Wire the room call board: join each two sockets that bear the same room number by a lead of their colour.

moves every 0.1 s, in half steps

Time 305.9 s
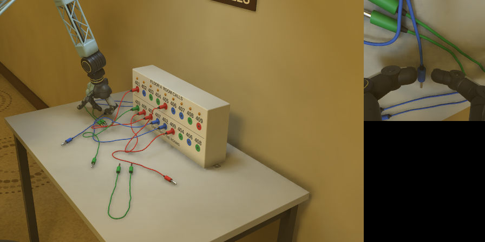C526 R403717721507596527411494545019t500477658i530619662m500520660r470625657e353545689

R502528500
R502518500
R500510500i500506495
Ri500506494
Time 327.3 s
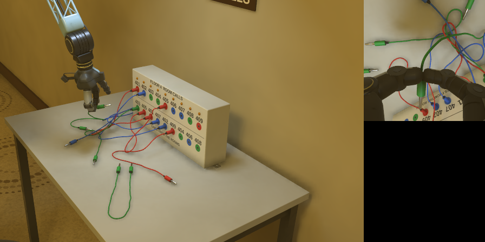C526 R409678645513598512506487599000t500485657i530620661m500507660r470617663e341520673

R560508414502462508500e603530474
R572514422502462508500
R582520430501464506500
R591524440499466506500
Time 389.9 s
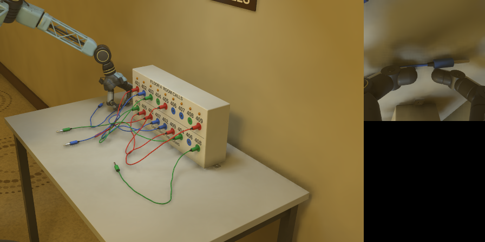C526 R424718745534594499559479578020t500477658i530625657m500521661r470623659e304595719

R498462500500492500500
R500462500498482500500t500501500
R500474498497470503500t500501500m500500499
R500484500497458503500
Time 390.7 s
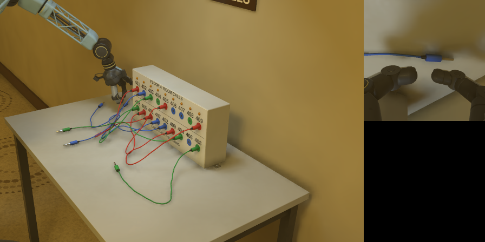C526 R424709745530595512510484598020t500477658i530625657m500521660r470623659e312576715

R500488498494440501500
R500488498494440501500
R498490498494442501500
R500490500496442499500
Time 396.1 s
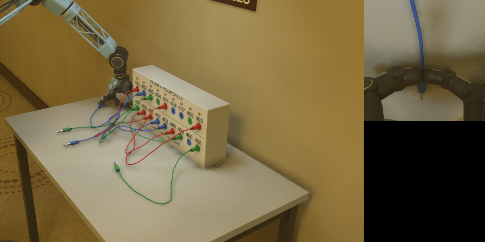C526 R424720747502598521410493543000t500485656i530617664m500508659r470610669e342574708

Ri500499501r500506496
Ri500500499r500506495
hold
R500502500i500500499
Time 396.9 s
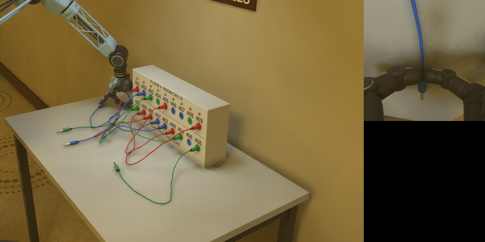C526 R424719746503598521410493543000t500485657i530614666m500508659r470615665e341572708

R500450498i500503498r500500499
R500452500t500504499i500501500m500494497r500496503
R500464500i500498501r500492505
R500480500i500496503
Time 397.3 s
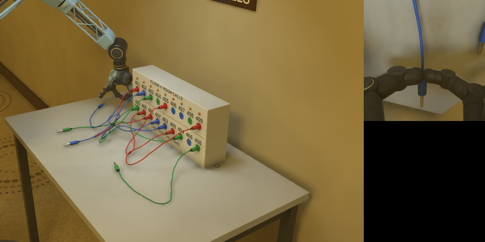C526 R424709746504598521410494543000t500486657i530612667m500507660r470612667e338566706

R500492500i500494504m500494497r500492505
Ri500494504r500492505
Ri500497502r500492505
Rt500504498i500497501
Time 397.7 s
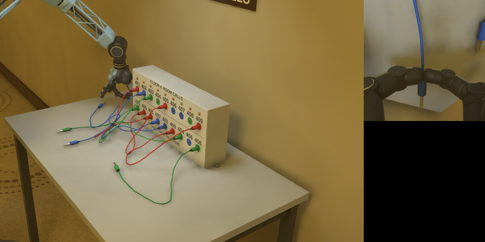C526 R424708746504598521410494543000t500486657i530607671m500507660r470601674e338565706

Ri500503498r500507496
Ri500507495
Ri500509494r500509495
Ri500508494r500509494
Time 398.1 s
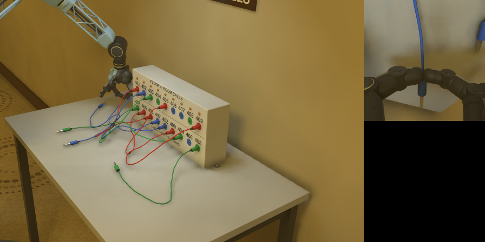C526 R424708746504598521410494543000t500486657i530612668m500507660r470608670e338566706

Ri500508494r500508494
Ri500508494r500507495
Ri500508494r500508494
Rr500508494
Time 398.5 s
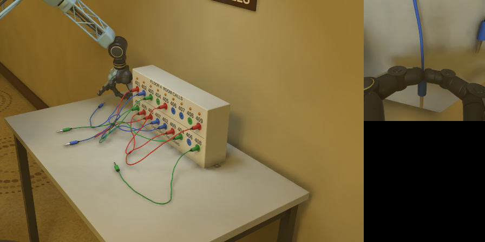C526 R424708746504598521410494543000t500486657i530622660m500507660r470617663e338566706

hold
hold
R494494493500502500500
R484488485
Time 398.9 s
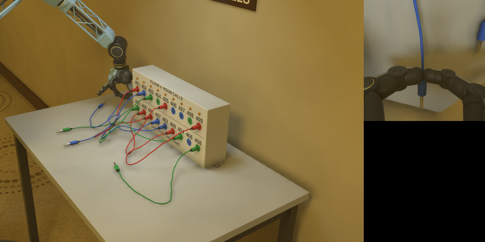C526 R424708746504598521410494543000t500486657i530622660m500507660r470622660e338565706

R469478472498504500500
R456470459497506503500
R442460444495510503500
R432452429495512503500
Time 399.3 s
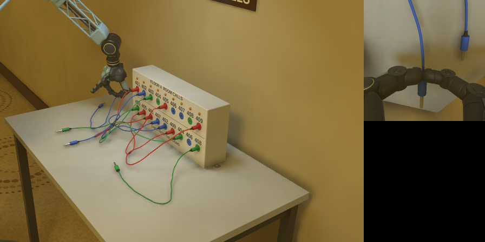C526 R416703738503598519412494547000t500486657i530622660m500507660r470622659e331556704

R429448422493512504500
R433448415493512504500
R442450409491512506500
R451450403491512506500
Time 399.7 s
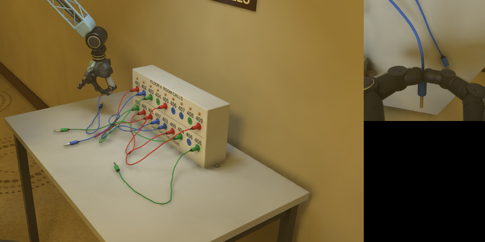C526 R402693722503599515416494554000t500486657i530622660m500507660r470622659e321541698

R466452395491512506500
R477456392493512506500
R495460388493512506500
R507466386493512506500
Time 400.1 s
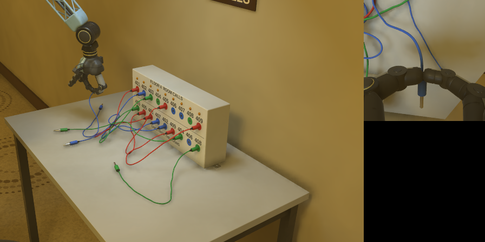C526 R397684701500599512421493561000t500486657i530622660m500507660r470622659e319530690

R523470384491510506500
R536474387493510506500
R547480391493510506500
R555484393493510506500
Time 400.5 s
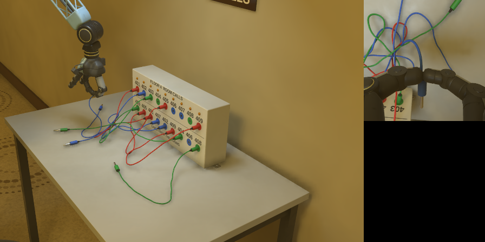C526 R403679678498600508426493567000t500486657i530622660m500507660r470622659e326525685

R563488399493510506500
R572490403495510503500
R575494407495510503500
R577496408495508503500
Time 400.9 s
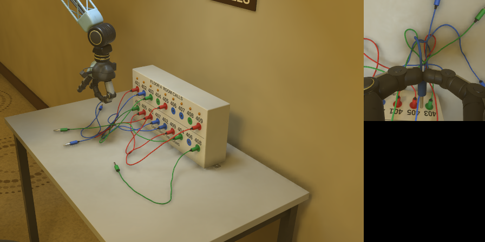C526 R416676659495600505431493572000t500486657i530622660m500507660r470622659e340528682

R583498413497508503500
R585500415497508503500
R590502420497508503500
R594504425495508503500
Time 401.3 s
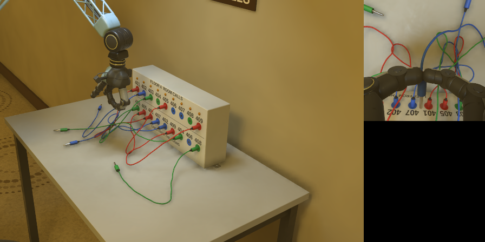C526 R433676642492600503435493576000t500486657i530622660m500507660r470622659e357534678

R598508434495510503500
R600512444497510503500
R592514462498508502500
R579516478498506502500
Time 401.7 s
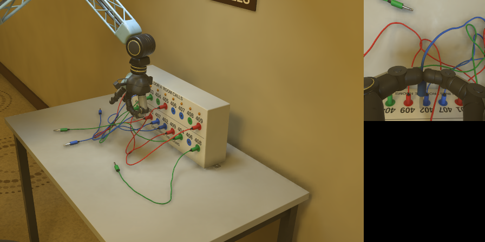C526 R452678630489599501440493580000t500486657i530622660m500507660r470622659e374545674

R556514493498504500500
R535510500
R515504503
R504500501500500500500
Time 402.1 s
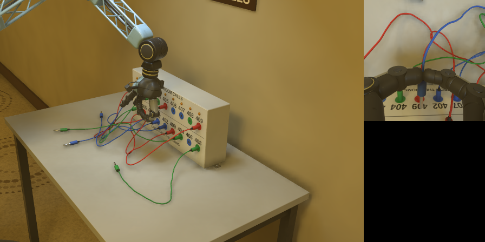C526 R460681629489599500442493581000t500486657i530622660m500507660r470622659e380551673

hold
hold
R508500506
R518498514
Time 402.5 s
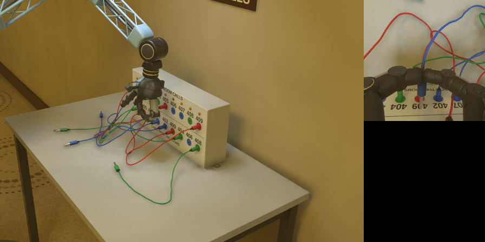C526 R461680630488599500442493581000t500486657i530622660m500507660r470622659e381552673

R534500525500498500500
R544500533498496502500
R547500534
R542500529
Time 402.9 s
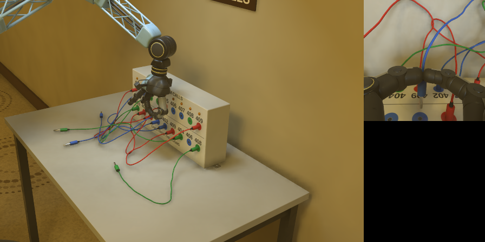C526 R469680636487599499440493580000t500486657i530622660m500507660r470622659e383557673

R529500520
R520498514
R513500511
R510500510
